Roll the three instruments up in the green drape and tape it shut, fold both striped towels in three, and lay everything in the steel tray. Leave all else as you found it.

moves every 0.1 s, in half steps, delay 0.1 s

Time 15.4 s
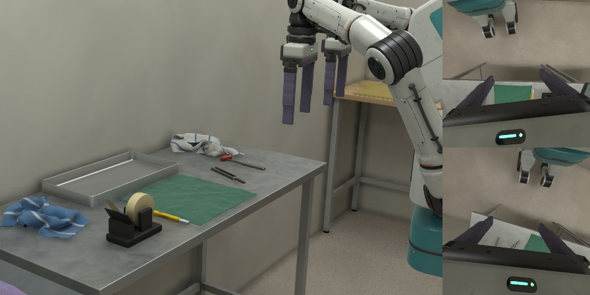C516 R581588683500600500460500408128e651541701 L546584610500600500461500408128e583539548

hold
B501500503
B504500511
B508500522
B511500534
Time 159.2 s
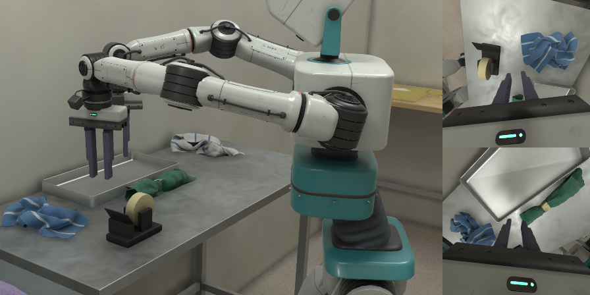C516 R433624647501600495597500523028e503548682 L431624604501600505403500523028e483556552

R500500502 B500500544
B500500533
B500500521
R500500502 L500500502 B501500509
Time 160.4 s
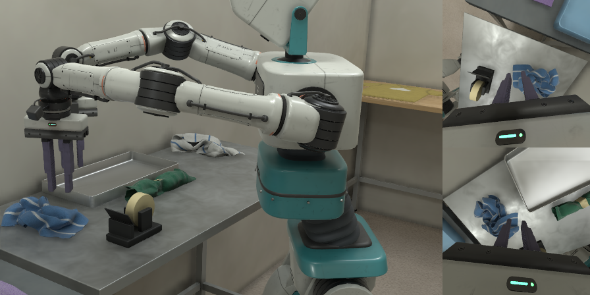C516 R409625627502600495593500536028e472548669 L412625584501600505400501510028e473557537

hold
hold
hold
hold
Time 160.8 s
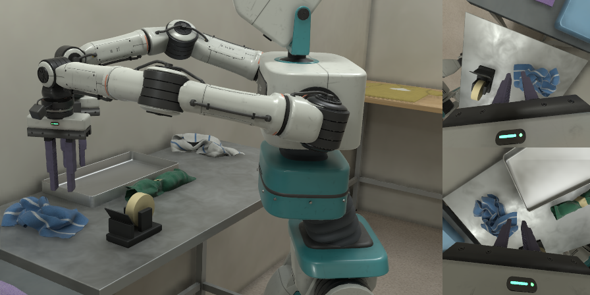C516 R410624627502600495593500536028e473548669 L413624584501600505400500510028e474557537

R500502500 L500502500
R498514496 L498514502
R496530492 L496530506500502500500
R494546488502498500500 L492546510
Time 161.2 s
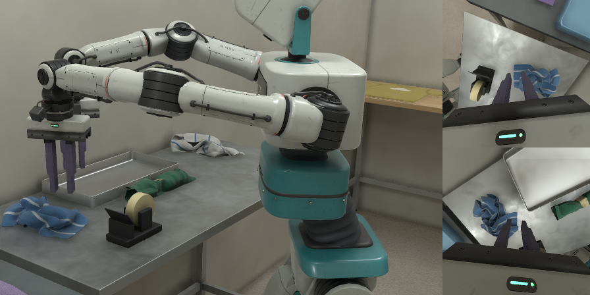C516 R410627626502600495593500536028e473549668 L413626585500600505401500510028e474557537

R492558486 L490560512498504500500
R492564486500496502500 L492566512498504500500
R492564488500496502500 L494564510498504502500
R494562490502498500500e494550486 L494560506500504502500
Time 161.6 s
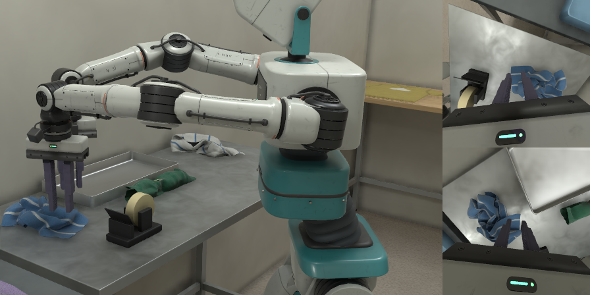C516 R408639623502600496592500538028e471556665 L411640587501600504401500513028e473564542

R498560494502498500500 L496558504500504500500
R498550498 L498550502
R498538500 L498540502
R500526498 L500526500
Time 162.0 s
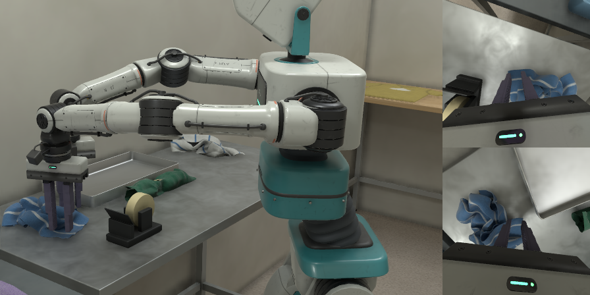C516 R408652622502600497592500539028e469565662 L410652588501600504401500515028e472571545

R500516500 L500516500
R500510500 L500510500
R500508500 L500506500
hold
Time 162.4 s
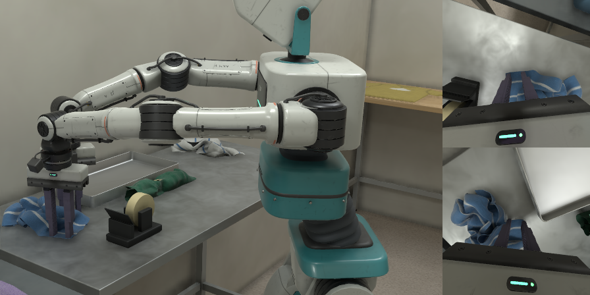C516 R408655622502600497592500539028e469568661 L410655588501600504401500515028e472574546

L500502500
hold
hold
R500502500
L500502500
hold
L500504500
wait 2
R498502500500500500497 L498504500500500500497
R496502498 L496504500
R496502498 L496504500
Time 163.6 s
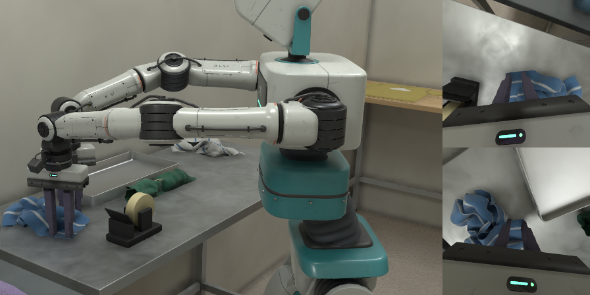C516 R408655622501600496592500539028e469568661 L410655588500600504401500515028e472574546

R496502498 L496502502
R496502498 L496502502
R496502498500500500497 L496504502500500500497
R496502498 L494504502
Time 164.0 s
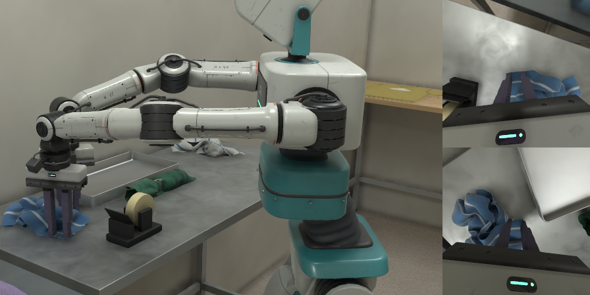C516 R407655622501600496592500539025e469569660 L410655588501600503401500515025e472575548

R496502498500500500497 L494502500500500500497
R496502498 L496502500
R496502498500500500497 L496504500500500500497
hold
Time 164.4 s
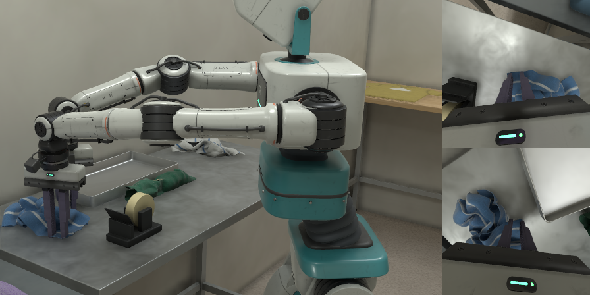C516 R406655621501600496592500539019e469570658 L409655588501600503401500515019e473575549

R498502500500500500497 L498502500500500500497
hold
R500502500500500500497 L500504500500500500497
hold
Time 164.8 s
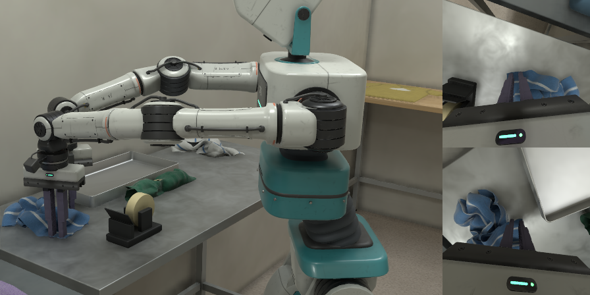C516 R406655621501600496592500539013e469570658 L408655588501600503401500515013e473575550

R498502500500500500497 L500502500500500500497
hold
R500502500500500500497 L498504500500500500497
hold
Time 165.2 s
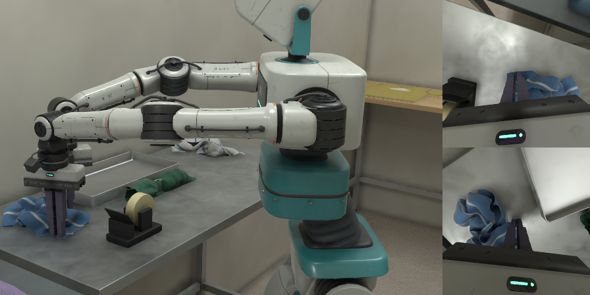C516 R406655621501600497592500539005e470571658 L408655588500600503401500515006e473575550

hold
hold
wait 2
R502490502500500500540 L502492500500502500540
R504478504500500500540 L506480500500502500540
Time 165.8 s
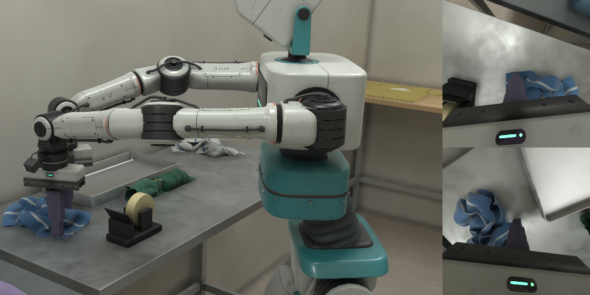C516 R406655621501600497592500539000e469570658 L408655588500600503401500515000e473575550

R508472504500500500540 L510472498500500500540
R512476502500498500540 L512474498500498500540
R508486502500500500521 L508486498502500500525
hold
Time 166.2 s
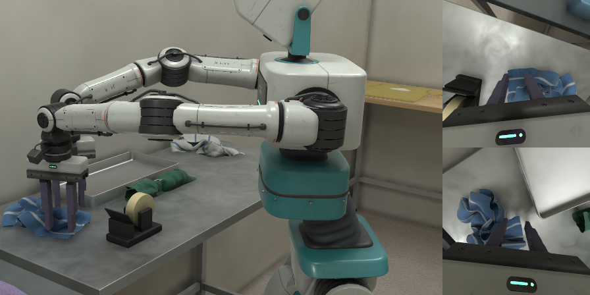C516 R408650622501600497592501540050e469565662 L410650588500600503401500515050e472571546

hold
hold
R504510500500492498500 L506508496500502500500
R510518500500484500500 L510518492500504500500
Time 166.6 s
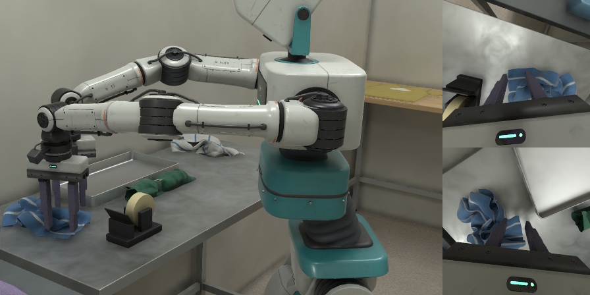C516 R408650622501600497592500539050e469564663 L410650588500600504401500515050e472571545

R508520500500484500500 L508520492500504500500
R504516502500486500500 L504518498500504500500
R502516500 L502516500
R500514500 L500514500
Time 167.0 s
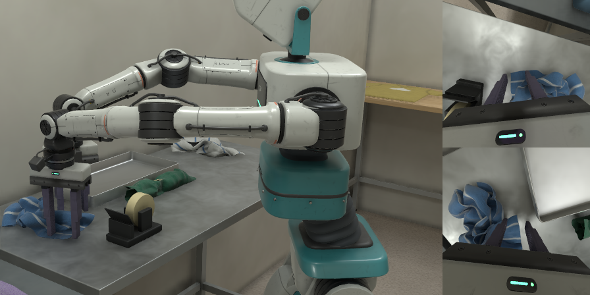C516 R410654622502600497586500550050e469566663 L412654587500600504402500519050e472572542

R500508500 L500508500
hold
hold
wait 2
R498502498500500500497 L498502500500500498497
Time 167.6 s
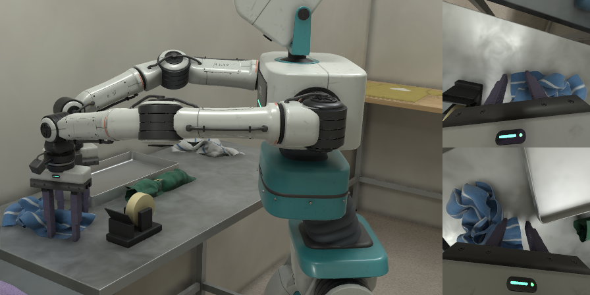C516 R410655622502600497587500550050e469567663 L412655587500600504402499519050e472573542

hold
R498502498 L498502500
R498502498 L498502500
R498502498500500500497 L498502502500500500497
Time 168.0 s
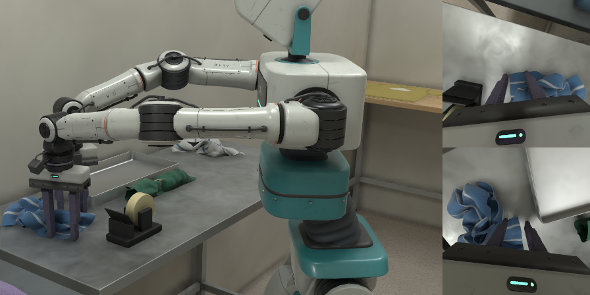C516 R409655622501600497587501550047e469567663 L412655587501600504402500519047e472574543

R496502498 L496502502
R496502500500500498497 L496502500500500500497
R496502500 L496502500
R498502498500500500497 L496502500500500500497
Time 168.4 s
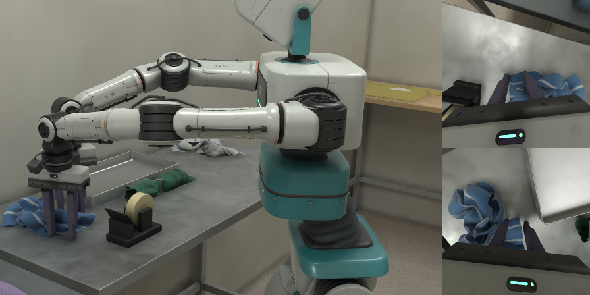C516 R409655622502600496587500550041e469568662 L411655587500600504402500519041e472574544

R498502498
R498502498502500500497 L498502500500500500497
R496502498 L496502500
R496502498500498500497 L496502502500500498497
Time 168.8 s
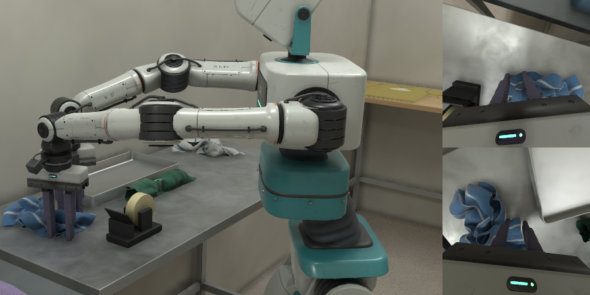C516 R408655621502600497587500550035e469569660 L410655587500600504402499519034e472574544

hold
R498502500500500500497 L498502502500500500497
R498502498
R498502498500500500497 L498502500500500500497
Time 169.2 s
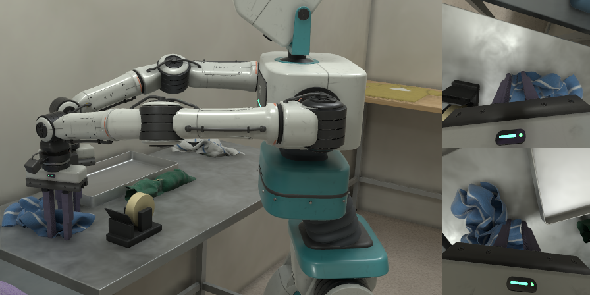C516 R407655621501600497586500551029e469569660 L410655587501600504402500519028e472575546

hold
hold
hold
R498502500500500498497 L498502500500500500497
L496502500
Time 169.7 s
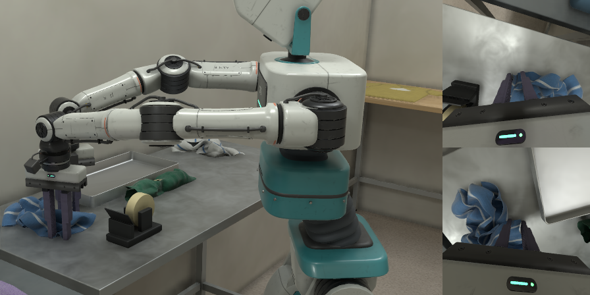C516 R407655621501600497586501551026e469569659 L410655587500600504402500519025e472575546

R498502498500500500497 L496502500500500500497
hold
R496502500500500500497 L498502500500500500497
R496502498 L496502502
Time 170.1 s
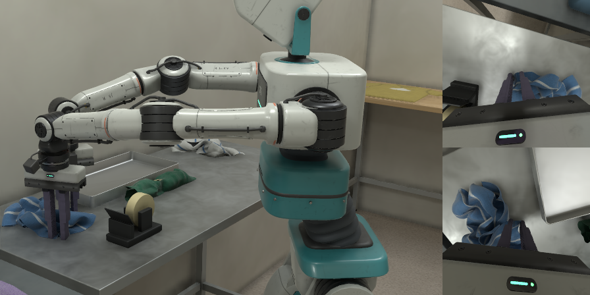C516 R407655620502600497586500551020e469570658 L409655587500600504402500519019e472575547

R496502498500500500497 L496502502500500500497
hold
R498502498500500500497 L496502500500500500497
R496502498
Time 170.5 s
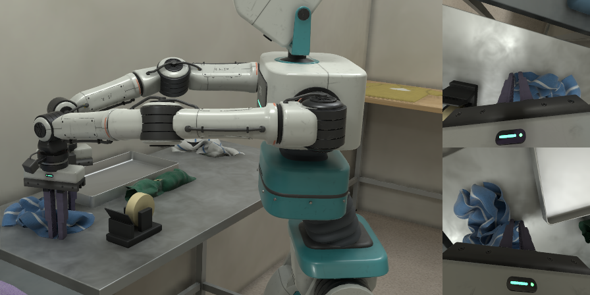C516 R406655620502600496586500551014e470571657 L408655587500600504402499519013e472575548

R496502498500500500497 L496502500500500500497
hold
R498502500502500500497 L498502500500500500497
hold
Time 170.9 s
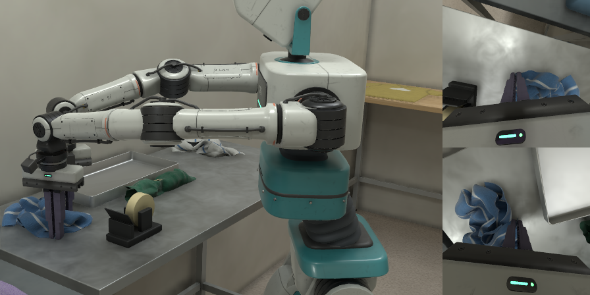C516 R406655620502600496586501551006e470572656 L408655587500600504402499519005e473575549

hold
hold
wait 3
R500494502498506500500 L500494498500496500500
R502484506498512500500 L502484496500492500500
